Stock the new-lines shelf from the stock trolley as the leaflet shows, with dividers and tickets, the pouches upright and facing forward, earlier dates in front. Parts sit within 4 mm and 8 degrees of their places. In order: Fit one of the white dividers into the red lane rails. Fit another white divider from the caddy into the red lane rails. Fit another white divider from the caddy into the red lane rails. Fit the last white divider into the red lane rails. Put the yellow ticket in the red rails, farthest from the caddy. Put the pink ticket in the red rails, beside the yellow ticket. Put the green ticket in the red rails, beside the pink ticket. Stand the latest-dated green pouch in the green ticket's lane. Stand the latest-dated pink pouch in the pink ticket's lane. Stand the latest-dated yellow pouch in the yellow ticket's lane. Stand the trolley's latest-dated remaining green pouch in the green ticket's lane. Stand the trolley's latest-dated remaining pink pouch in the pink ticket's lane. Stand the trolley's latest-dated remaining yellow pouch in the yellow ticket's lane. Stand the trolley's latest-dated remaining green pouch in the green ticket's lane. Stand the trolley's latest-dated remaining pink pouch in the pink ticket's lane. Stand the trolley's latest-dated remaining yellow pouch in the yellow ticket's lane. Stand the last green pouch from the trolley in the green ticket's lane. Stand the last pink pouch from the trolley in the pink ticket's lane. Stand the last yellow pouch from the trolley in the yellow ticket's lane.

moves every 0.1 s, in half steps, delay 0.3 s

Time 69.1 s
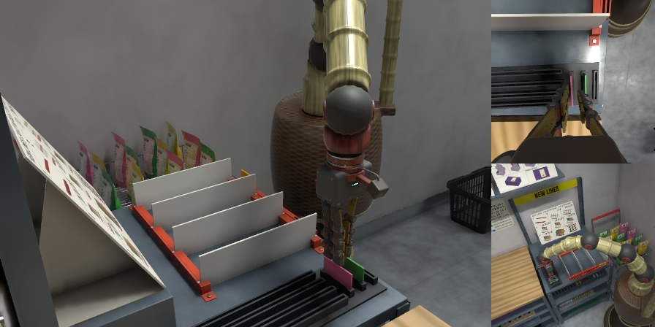C523 R539627436500600500583500556017e550501525

hold
R497496503
hold
R496496501
R497496503
hold
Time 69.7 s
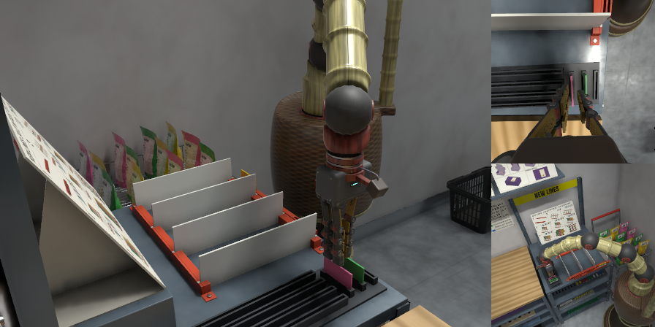C523 R539627436500600500583500556017e550501525

hold
R499512501
R499530501
R498544504
R498540504
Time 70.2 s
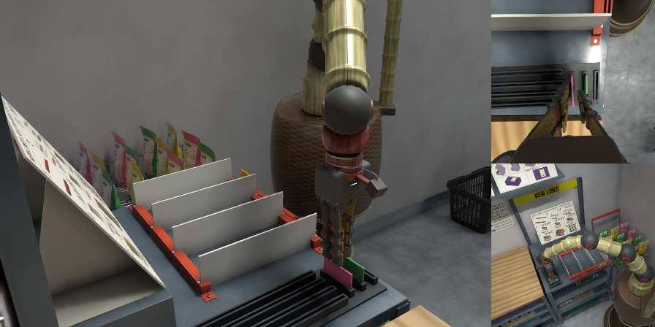C523 R539628436500600500583500556017e550501525

R498522504
hold
hold
R499496501500500500483
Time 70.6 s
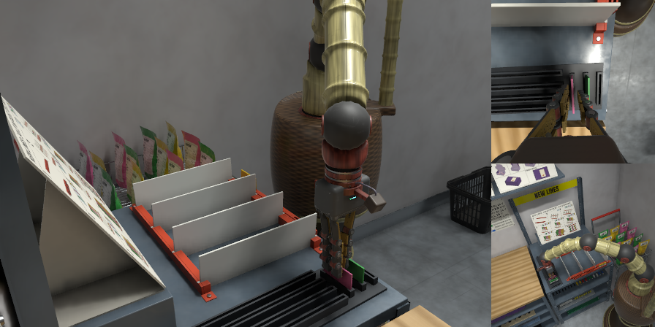C523 R539636436500600500583500556017e550505523

hold
hold
hold
hold
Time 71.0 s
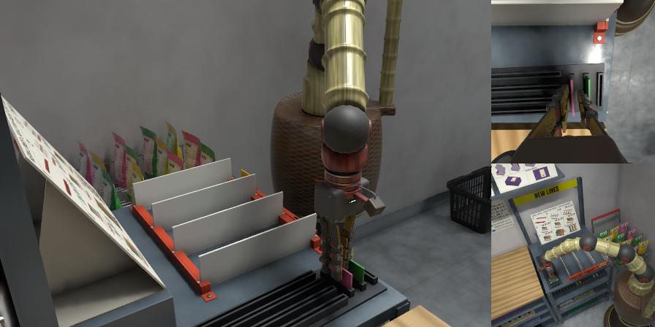C523 R539636436500600500583500556017e550506522

hold
hold
hold
R498492504
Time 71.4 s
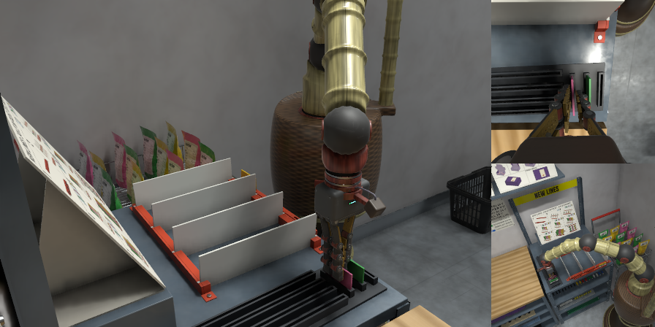C523 R539636436500600500583500556003e550506522

R498470504
R498440504
R498406507
R495390515
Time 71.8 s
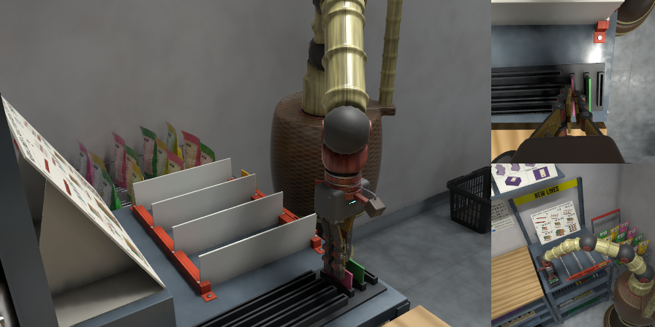C523 R539635436500600500583500556003e550505523

R484408548
R473440583503500500500
R464472608503502500500
R461488616504502502500
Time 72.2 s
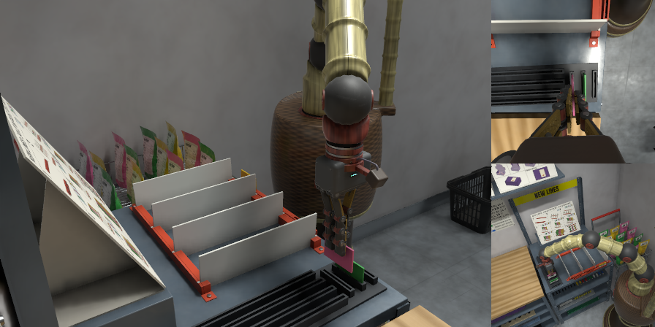C523 R538618438500600499583501556003e550493531

R462498618506502503500
R462498615506502503500
R462498615506502503500
R462498618506502503500
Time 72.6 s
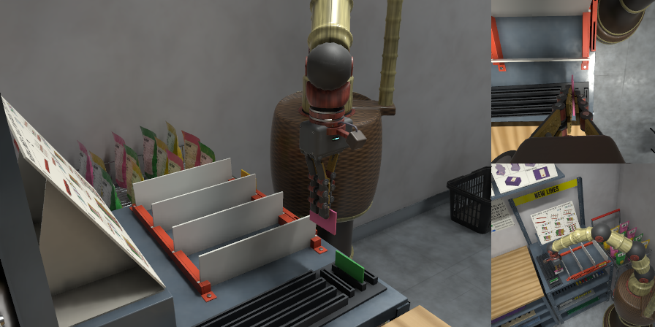C523 R531612462499600501584501555003e548481546

R461498619
R461498619504502502500
R462498618507502502500
R462500615
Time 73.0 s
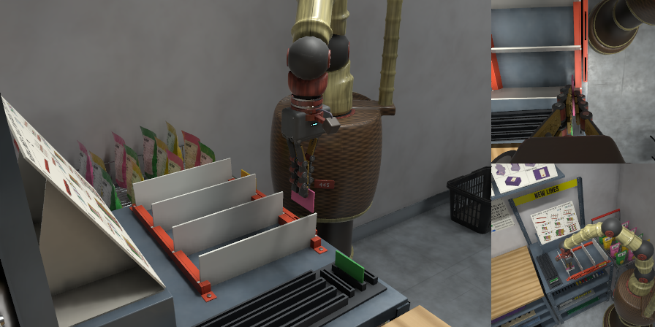C523 R523612485497600503584501554003e547474560

R465510609506500503500
R468526598
R479548569
R489566535
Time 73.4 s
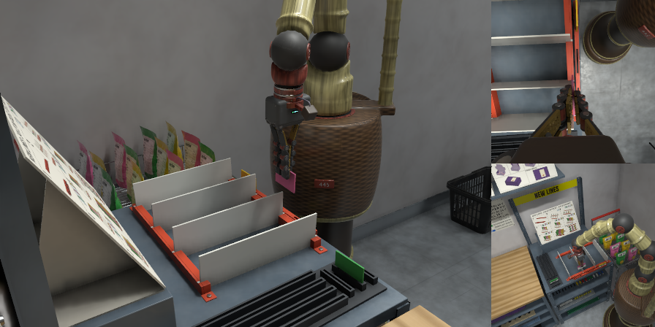C523 R517613505497600505585500553003e546469573

R497570511
R499560501
R500532503
R501508504
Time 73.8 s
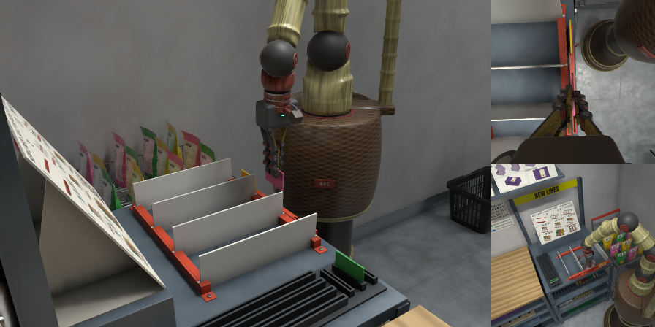C523 R513625517496600507585499553003e542473570

hold
R500496503500502500500
hold
R500498500
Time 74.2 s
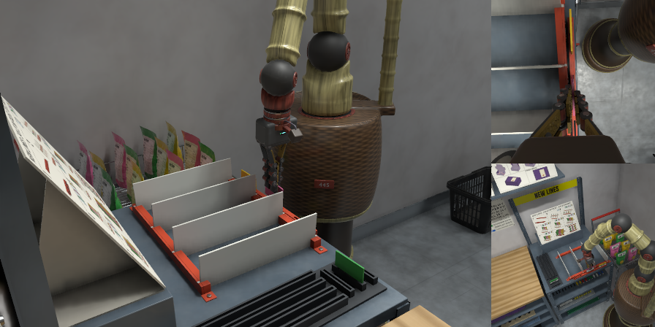C523 R513630517496600506585500553003e541474568

hold
hold
hold
R503498503
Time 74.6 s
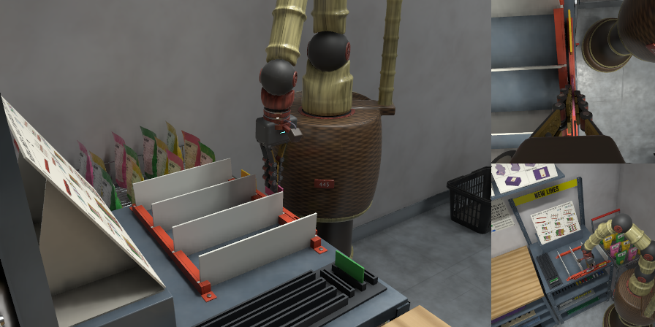C523 R513630517496600507585500552003e541475567

hold
hold
hold
R500500503
